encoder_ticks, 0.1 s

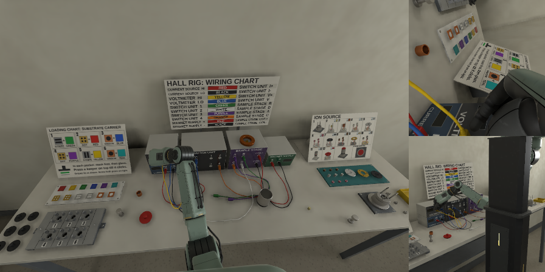R joints -100 27 90 33 -73 -89, -146 665 157, -2 64 -77, -100 1 4, 1, tips 21 42 148, 23 71 149, 8 52 78, -13 50 70. Torso joints 703. Base. Head 86 42. Camera 36 84 840, 5 74 -67, 100 -7 0
906,2355,3068,2420,1216,1036,1,21,42,148,23,71,149,8,52,78,-13,50,70,703,0,0,2048,3026,2525

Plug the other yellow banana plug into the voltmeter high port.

912,2337,3146,2396,1156,1105,9,20,36,148,21,77,150,8,52,82,-13,49,74,703,0,0,2048,3025,2525
